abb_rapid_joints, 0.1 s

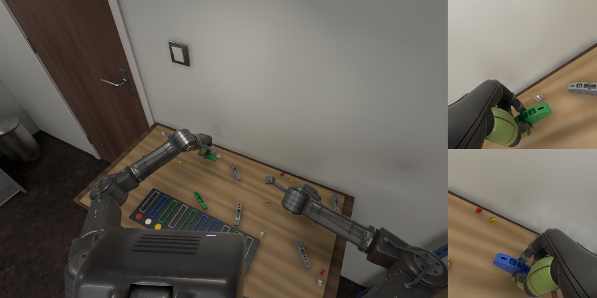R joints 81 42 -91 113 41 -91 98, 510 -180 94, 5 -2 -100, 91 -42 6, 3, tips 15 33 124, 16 58 125, 6 44 67, -10 40 60, -21 40 54. L joints 58 39 -51 88 42 -71 34, 619 227 98, 6 0 -100, -100 6 -6, 2, tips 15 -34 124, 16 -60 125, 7 -44 68, -10 -40 60, -21 -40 54. Torso joints 390. Base. Camera 8 -79 883, 63 23 -74, 33 -94 -1
T_ROB_R: MoveAbsJ [81.0,42.2,-91.4,113.4,40.8,-90.7,97.8], vmax, fine, tool0;
T_ROB_R: g_MoveTo 3.2;
T_ROB_R: Set_thumb [15.0,33.1,123.9];
T_ROB_R: Set_index [16.5,58.5,125.3];
T_ROB_R: Set_middle [6.5,44.0,67.5];
T_ROB_R: Set_ring [-9.8,39.9,59.7];
T_ROB_R: Set_little [-21.3,40.1,54.0];
T_ROB_L: MoveAbsJ [57.9,38.9,-51.2,88.0,41.7,-71.1,34.4], vmax, fine, tool0;
T_ROB_L: g_MoveTo 2.4;
T_ROB_L: Set_thumb [15.2,-34.3,124.0];
T_ROB_L: Set_index [16.3,-59.7,125.2];
T_ROB_L: Set_middle [6.5,-43.8,68.0];
T_ROB_L: Set_ring [-9.8,-40.5,60.2];
T_ROB_L: Set_little [-21.2,-40.1,54.4];
Set_torso [389.8];
Set_base [0.0,0.0,0.0];

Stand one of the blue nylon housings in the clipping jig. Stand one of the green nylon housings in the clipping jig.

T_ROB_R: MoveAbsJ [80.8,42.4,-91.7,117.8,39.9,-87.6,93.5], vmax, fine, tool0;
T_ROB_R: g_MoveTo 0.0;
T_ROB_R: Set_thumb [16.8,49.6,118.2];
T_ROB_R: Set_index [18.7,42.8,119.5];
T_ROB_R: Set_middle [6.5,44.0,64.9];
T_ROB_R: Set_ring [-9.8,40.5,58.0];
T_ROB_R: Set_little [-21.1,40.6,53.0];
T_ROB_L: MoveAbsJ [55.7,43.8,-50.0,92.7,48.7,-68.6,26.7], vmax, fine, tool0;
T_ROB_L: g_MoveTo 0.0;
T_ROB_L: Set_thumb [16.9,-50.3,118.1];
T_ROB_L: Set_index [18.6,-43.8,119.0];
T_ROB_L: Set_middle [6.5,-43.7,65.9];
T_ROB_L: Set_ring [-9.8,-41.0,58.4];
T_ROB_L: Set_little [-21.0,-40.2,53.0];
